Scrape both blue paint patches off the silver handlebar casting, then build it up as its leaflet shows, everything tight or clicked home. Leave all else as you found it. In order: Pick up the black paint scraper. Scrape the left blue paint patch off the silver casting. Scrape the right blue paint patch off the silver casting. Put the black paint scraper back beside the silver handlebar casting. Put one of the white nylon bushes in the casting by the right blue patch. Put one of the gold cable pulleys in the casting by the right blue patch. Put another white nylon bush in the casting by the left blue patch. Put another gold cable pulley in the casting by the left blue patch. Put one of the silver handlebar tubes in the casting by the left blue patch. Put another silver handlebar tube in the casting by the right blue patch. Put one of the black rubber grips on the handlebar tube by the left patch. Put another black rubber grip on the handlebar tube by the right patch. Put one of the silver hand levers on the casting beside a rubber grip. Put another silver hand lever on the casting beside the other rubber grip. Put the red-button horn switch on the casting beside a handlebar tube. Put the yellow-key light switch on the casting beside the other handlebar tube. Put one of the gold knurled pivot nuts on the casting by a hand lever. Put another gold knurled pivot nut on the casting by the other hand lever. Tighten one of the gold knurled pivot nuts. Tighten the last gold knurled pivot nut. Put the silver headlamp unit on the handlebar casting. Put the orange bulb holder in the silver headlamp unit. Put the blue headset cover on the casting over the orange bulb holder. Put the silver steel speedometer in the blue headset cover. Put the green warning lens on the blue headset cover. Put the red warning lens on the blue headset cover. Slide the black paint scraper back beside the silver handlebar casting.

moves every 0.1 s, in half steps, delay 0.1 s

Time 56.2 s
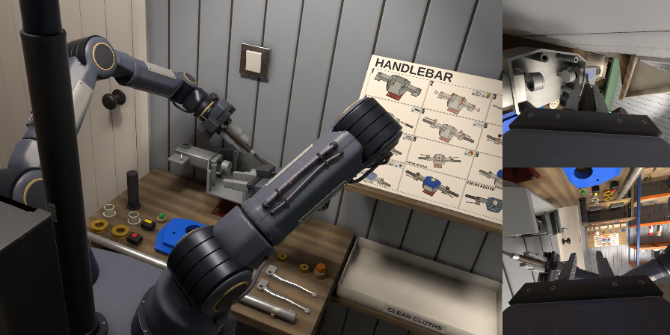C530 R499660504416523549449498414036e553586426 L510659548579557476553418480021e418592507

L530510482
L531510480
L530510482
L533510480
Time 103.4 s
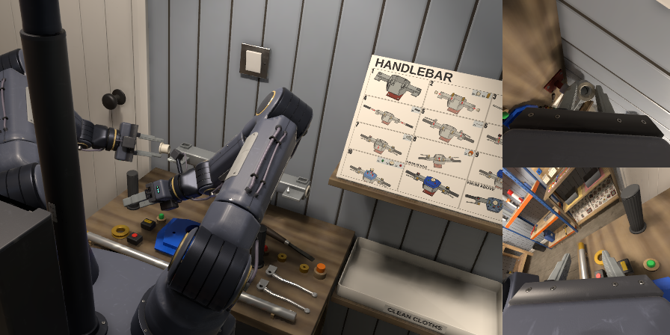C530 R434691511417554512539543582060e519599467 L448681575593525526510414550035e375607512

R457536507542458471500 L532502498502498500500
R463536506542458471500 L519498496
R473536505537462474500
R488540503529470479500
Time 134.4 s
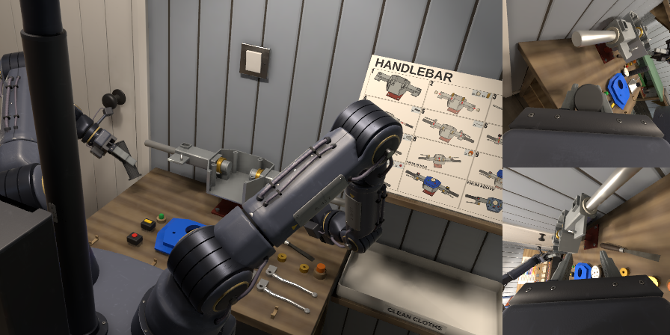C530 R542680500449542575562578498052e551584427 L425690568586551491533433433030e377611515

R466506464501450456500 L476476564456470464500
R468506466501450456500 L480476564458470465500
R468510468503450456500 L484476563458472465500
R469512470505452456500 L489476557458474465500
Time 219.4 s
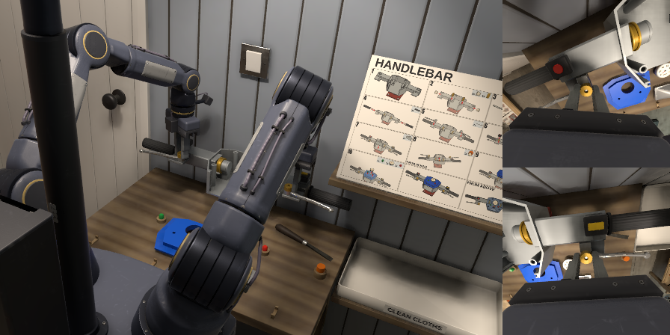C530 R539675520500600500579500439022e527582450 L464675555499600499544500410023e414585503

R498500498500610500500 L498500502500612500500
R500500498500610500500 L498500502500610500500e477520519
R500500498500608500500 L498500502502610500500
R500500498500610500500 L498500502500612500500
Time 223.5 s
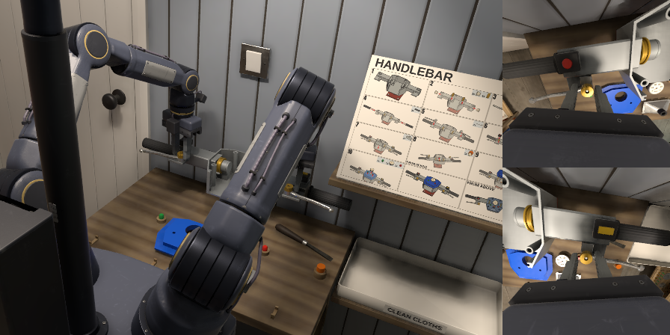C530 R539675520500600500600500490031e530583449 L463675555500600500585500447032e417583501

R500500498500392500500 L498500498500392500500
R498500498500390500500 L498500498500390500500
R498498498500392500500 L500498498500392500500
R498498498500390500500 L500498498500390500500
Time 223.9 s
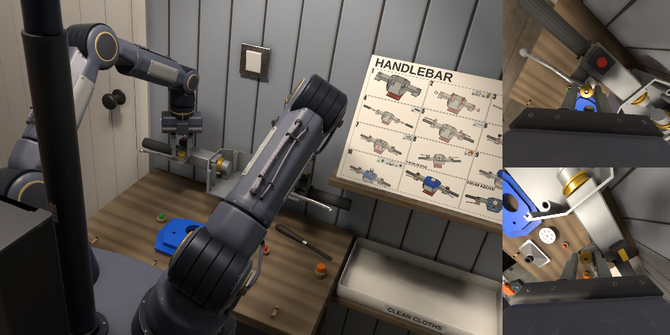C530 R539675520500600500574500567031e535585448 L463675555500600499596500527032e422582498

R500500498500392500500 L498498498500392500500
R498500498500392500500 L498498498500392500500
R498498498502392500500 L498498498500392500500
R498498498502394500500 L500498498500394500500e521502491
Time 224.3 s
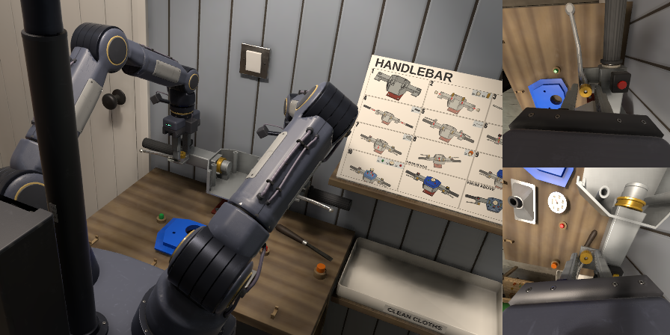C530 R539675520500600500499500600031e540588447 L464675555500600499544501590032e428581494

R498498498500392500500 L500500498500392500500
R498498498500418500469 L498500498502416500469
R500498500500460500500 L498498498502460500500
R498500498500488500500 L498498498500490500500
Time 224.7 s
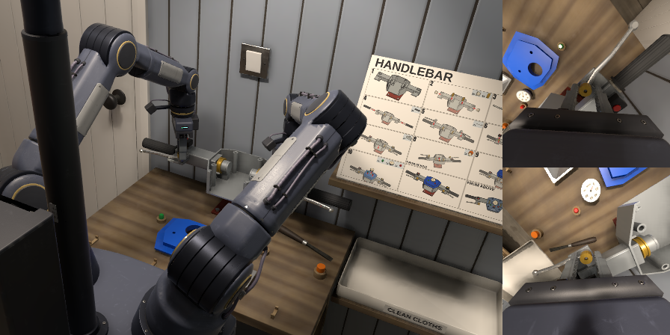C530 R539675520500600500432500574031e544591446 L464675555500600500471500596032e433581492

L498498500
hold
hold
R498500498500526500500 L498498502502526500500
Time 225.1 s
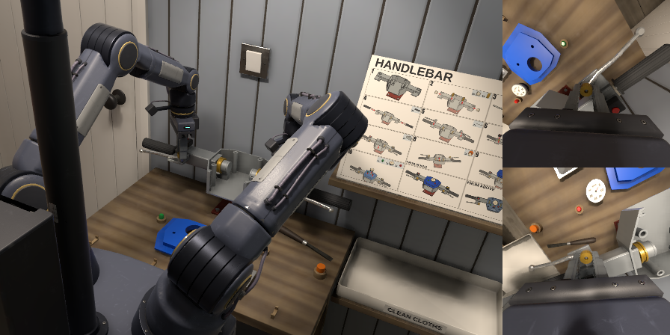C530 R539675520500600500428500570023e544591446 L464675555500600500467500594023e433581491

R498500498500570500500 L498498500500570500500
R498500498500600500500 L498498500500600500500
R498500498500608500500e485492506 L498498502500608498500
R498500498500610500500 L498498502500612498500
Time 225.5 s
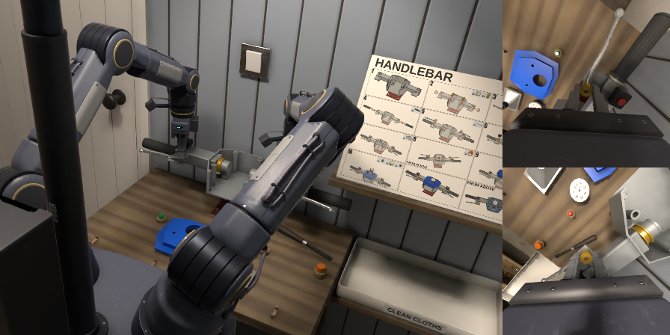C530 R539675520500600500465500594023e541589446 L464675555500600500510500600023e430581493

R498500498500608500500 L498498502500608500500
R498500498500610500500 L498498502500610500500
R498500498500612500500 L498498502500612500500
R498500498500612500500 L498498502500612500500
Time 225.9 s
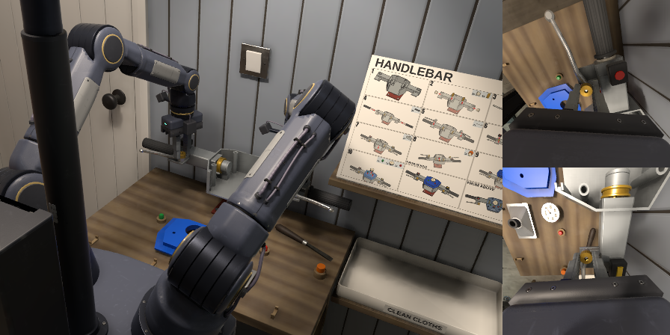C530 R539675520500600500554500584023e536586448 L464675554500600499585501552023e423582497

R498500500500610500500 L498498502500612500500
R498500500500608500500 L498498502500612498500
R498500500500608500500 L498498502500610498500
R498500500500610500500 L498498502502608498500
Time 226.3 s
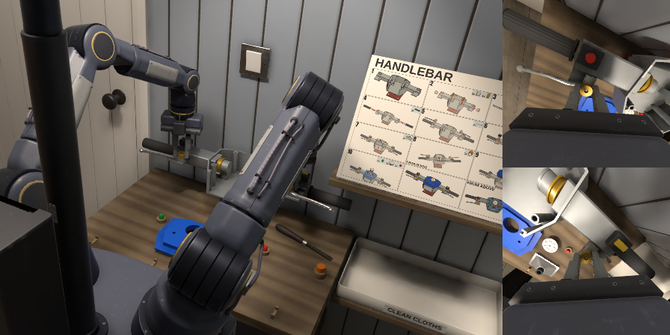C530 R539675520500600500597500526023e532584449 L464675554500600499598500480023e419583500

R498500500500610500500 L498498502502610498500
R500500500500608500500 L498498502500610500500
R500500500500610500500 L498498502500610500500
R500500500500608500500 L498498502500610500500
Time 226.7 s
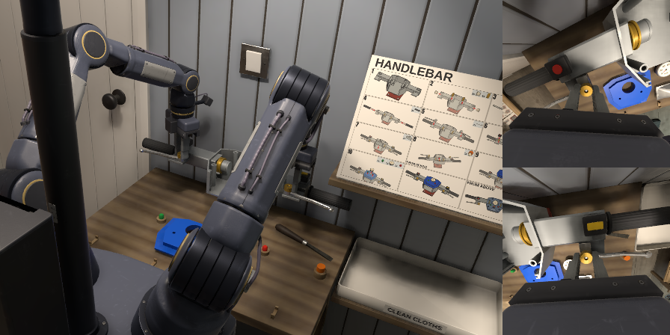C530 R539675520500600500578500438023e525581451 L464675555499600499543500410023e413585503

R500500500500610500500 L498498502500612500500
R500500498500610500500 L498500502500610498500
R500500498500608500500 L498500502500608498500e476518517
R500500498500610500500 L498500502502610500500
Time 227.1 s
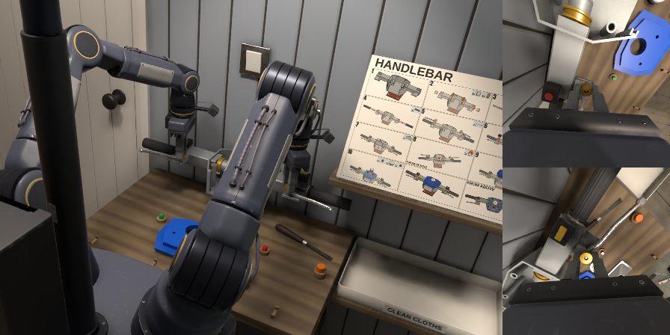C530 R539675520500600500507500400023e519580453 L464675555500600500463500407023e409588506

R500500498500610500500 L498500502502612500500
R500500498498610500500e476504513 L498500500502612500500
R500500498498610500500 L498500500500610500500
R500500498498608500500 L498500500500610500500
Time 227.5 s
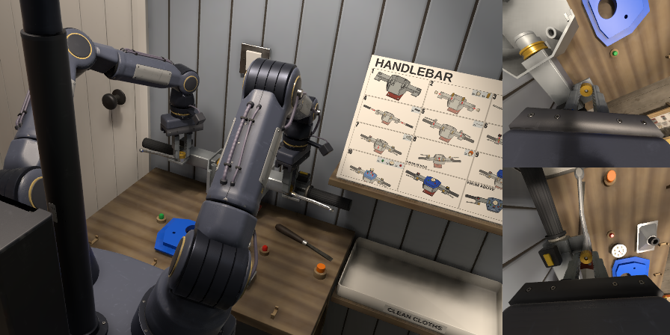C530 R539675520500600500439500421023e514580455 L464675555500600500410500456023e406591508

R500500498500606500500 L498500500500608498500
R500500498500608500500 L498500500500608498500
R500500498498612500500 L498500500500610500500
R498500498498582500500 L498500500500582500500e486522512
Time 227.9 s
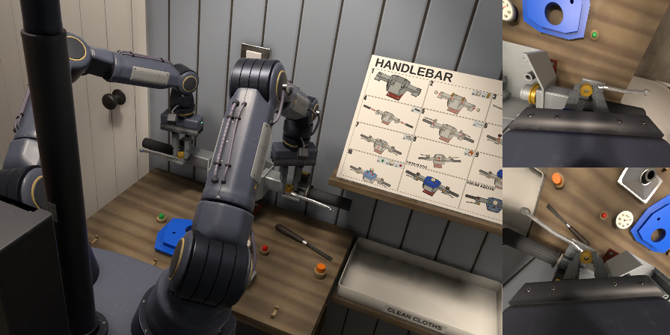C530 R539675520500600500400500503023e506581458 L464675555500600500412500547023e402595511

R498500498500538500500 L498500500500540500500
R498500498500510498500
hold
R498500498500500500500
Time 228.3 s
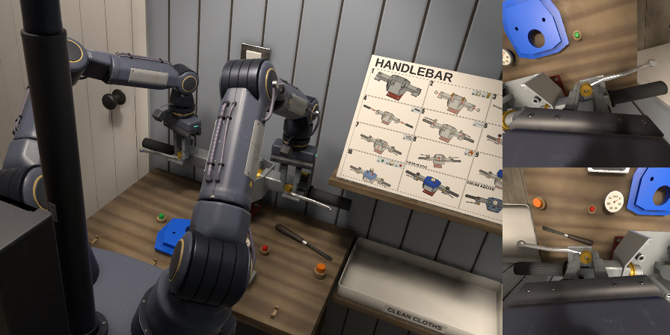C530 R539675520500600500405500530023e504581459 L464675555500600500428500569023e401596512

R498500498500500500510 L498500500500498500510
R498500498500500500508 L498500500500498500509
hold
L498498500
R500498498500474500500 L498498498500474500500
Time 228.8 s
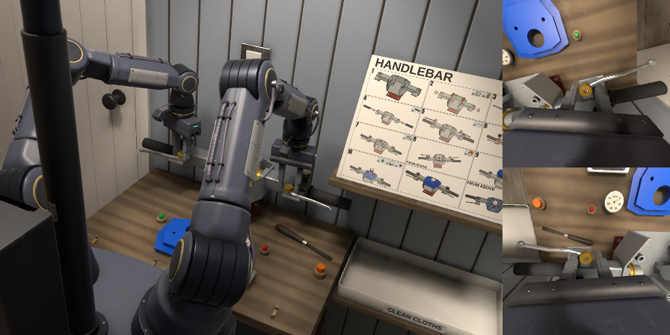C530 R539675520500600500405500530033e504581459 L464675555500600500428500569033e401596512

R500498498500428500500 L500498498500430500500
R502498496500396500500 L500498496500398500500
R502498496502386500500 L500496498502388500500
R500498498502384500500 L500498498502386500500
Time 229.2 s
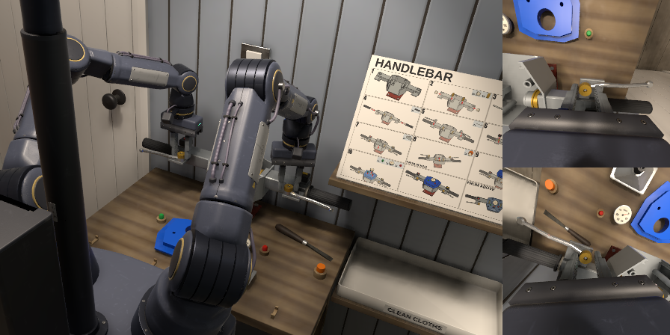C530 R539675520500600500401500485031e508581458 L463675555500600500405500531032e402594511

R498498498500386500500 L500498498500388500500
R498498498500386500500 L498498498500388500500
R500498498500388500500 L500498498500390500500
R500500498500388500500 L500498496500390500500
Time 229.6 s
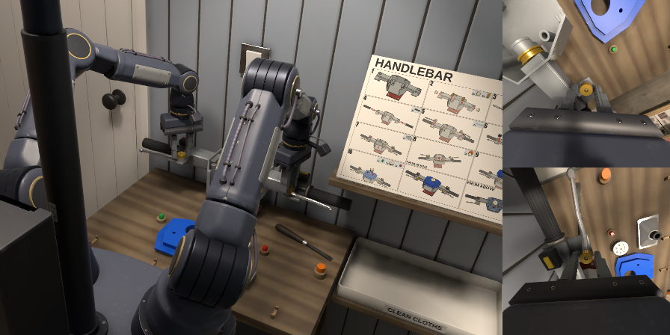C530 R539675520500600500459500409031e517580454 L463675555500600500421500439032e407589507

R500498498500386500500 L498498498500388500500
R498498498500386500500 L498498498500388500500
R498498498500388500500 L500498498500388500500e517494492
R500500496500388500500 L500500498500390500500
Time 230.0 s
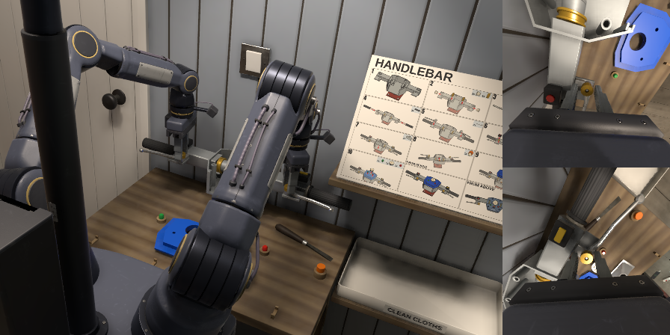C530 R539675521500600500533500406031e522580452 L463675555500600500484500401032e410587505

R500500498500386500500 L498500498500390500500
R498498498500388500500 L500498498500390500500
R498498498500386500500 L498498498500388500500
R500498498500386500500 L498498498500386500500
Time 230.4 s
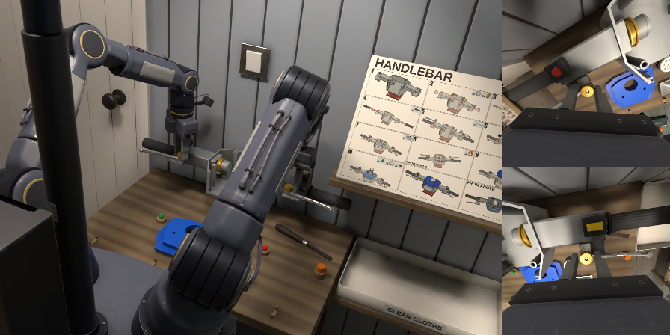C530 R539675520500600500597500474031e529582450 L464675555500600500572500430032e416584502

R500498498500388500500 L500498498500388500500
R498498498500386500500 L500498498500388500500
R498500498500384500500 L498498498500388500500
R498500498500384500500 L498500498500388500500
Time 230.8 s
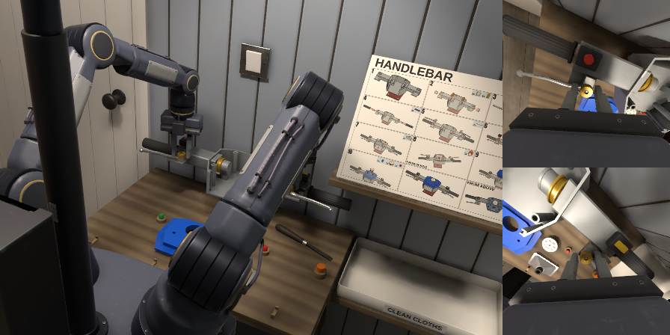C530 R539675520500600500582500557031e535585448 L464675555500600500600500509032e421582498

R500498498500388500500 L500500498500390500500
R500498498500412500500 L500498498500388500500
R498500498500456500500 L500498498500386500500
R498500498500490500469 L498498498500412500469
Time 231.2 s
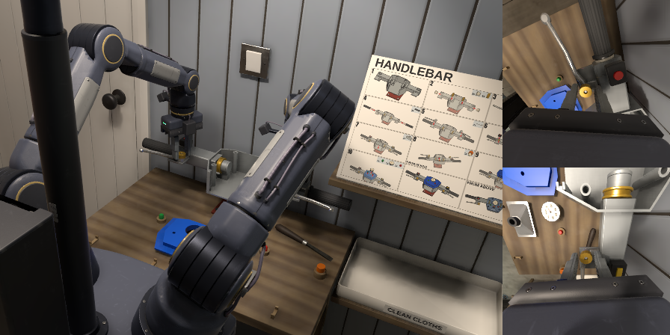C530 R539675520500600500524500597031e538587447 L464675555500600500559500581032e427581495

L498498498500460500500
hold
hold
hold
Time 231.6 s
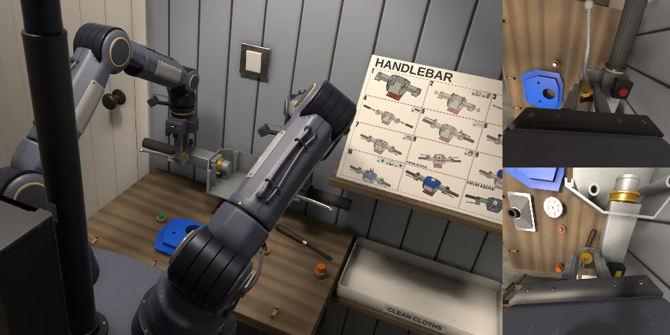C530 R539675520500600500524500597023e538587447 L464675555500600499534501594023e429581494

hold
R498498498500524500500 L500498500502526498500
R498498498500570500500e491498505 L500498500502570498500
R498498498500600500500 L500498500500600498500
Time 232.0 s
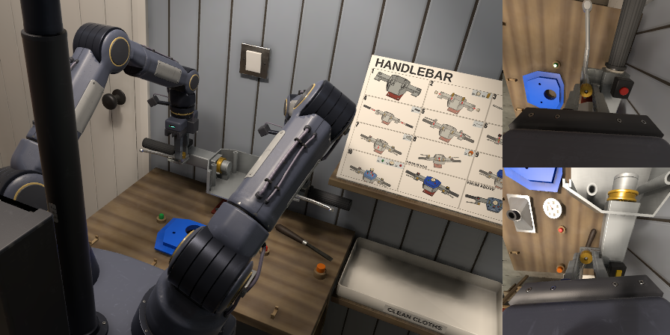C530 R539675520500600500531500595022e538587447 L464675555500600499541501591022e428581494

R498498500500608500500 L498498500500608498500
R498498500500612500500 L498498500500612500500
R498498500500612500500 L498500500500612500500e471512521
R498498500500610500500 L498500500500608500500
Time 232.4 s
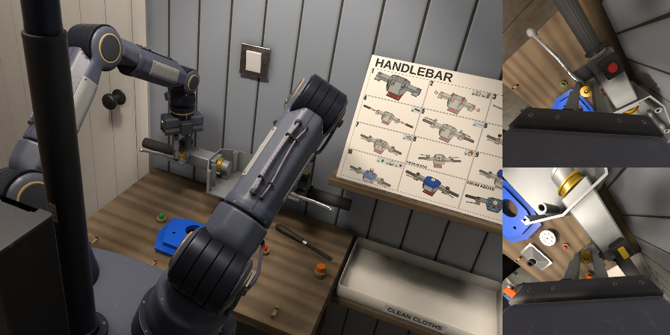C530 R539675520500600500594500535022e532584449 L464675555500600499597500525022e421582499

R498498500500612500500 L498500500500610500500
R500498500500610500500 L498500500500610500500
R500498500500612500500 L498500500500612500500
R500498500500610500500 L498500500500610500500
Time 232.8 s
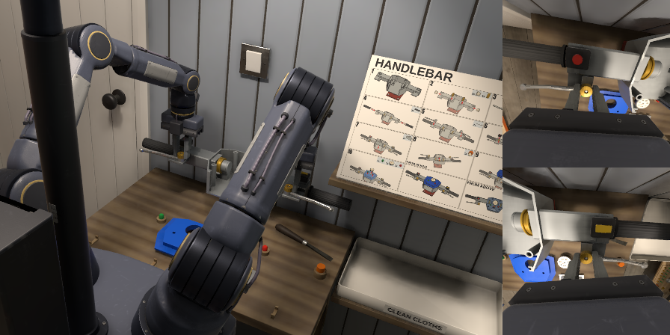C530 R539675520500600500588500453022e527582451 L464675555499600500583500445022e416584502

R500498500500610500500 L498500500500610500500
R500498500500612500500 L496500500500610500500
R500498498500610498500 L496500500500608500500
R500498498498612498500 L496500501500610500500
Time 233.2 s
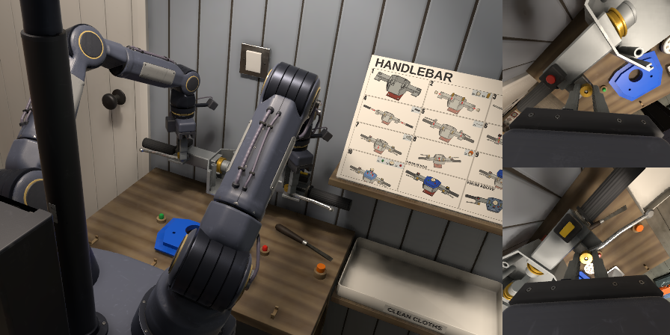C530 R539675520499600500525500403022e520580453 L464675555499600500516500401022e411586504

R500498498498612500500 L496500501500612500500
R500498498500606500500 L496500501500612500500
R500498498500598500500 L496500501500608500500
R500498498498590500500 L496500501500604500500
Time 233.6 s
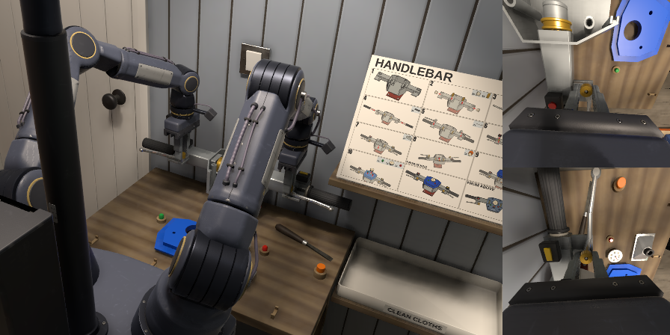C530 R539675520499600500455500411022e516580454 L464675554500600500445500416022e408589506

R500498498498578500500 L498500502500588500500
R498498498500574498500 L498500502502578500500e486518512
R498498498500572498500 L498500502502574500500
R500498498500570500500 L498500498500572500500
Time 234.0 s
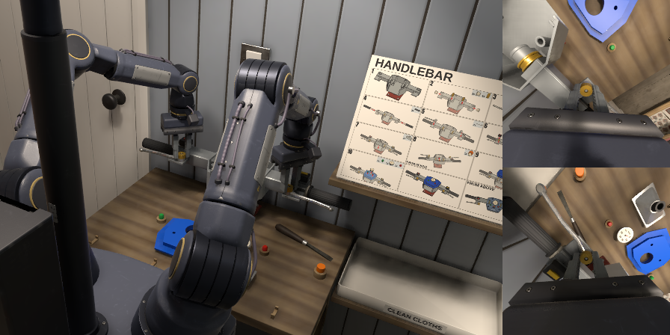C530 R539675520500600500411500454023e510580457 L464675555500600500404500471023e405592509

R500498498500572500500 L499500496500572500500
R500498498500572500500 L499500496500572500500
R498500498500574500500 L498500498500574500500
R498500498500558500500 L496500498500572500500
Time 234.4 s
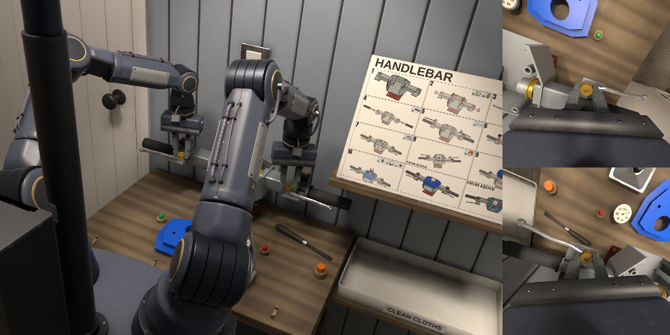C530 R539675521500600500401500512023e505582459 L464675555500600500405500530023e402595511

R498500498500526500500 L496500498500570500500
L496500498500556502500
R498498498500502500500 L496500498500528502500
hold
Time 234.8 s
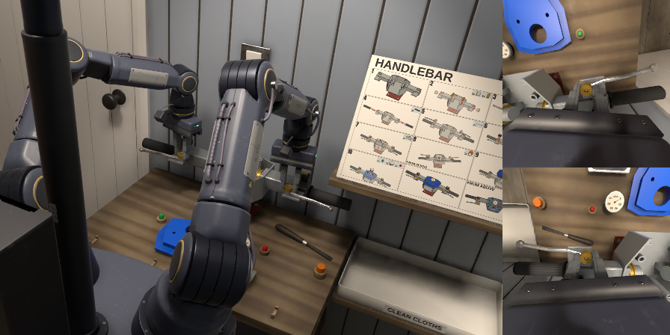C530 R539675520500600500404500530022e504582459 L464675555500600500427500568023e401596512

hold
R498498498500502500512 L496500500500500500511
hold
hold
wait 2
